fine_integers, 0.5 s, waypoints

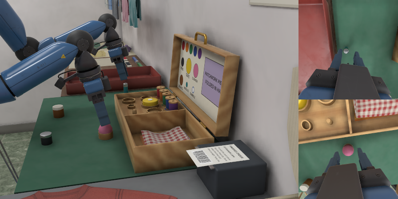R 484 -124 826, 21 0 -98, 5 -100 1, 57. L 596 301 841, 24 -5 -97, -21 -98 0, 38. Base. Camera 453 -1056 1177, 17 94 -31, 98 -19 -3
48360,-12434,82608,31223,812,3297,5727,59623,30109,84076,30715,-3281,3756,3773,0,0,0

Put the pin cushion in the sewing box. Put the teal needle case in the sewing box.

48493,-12241,78525,31262,834,3338,5727,59876,30641,80182,30767,-3278,3771,3773,18,2,-3
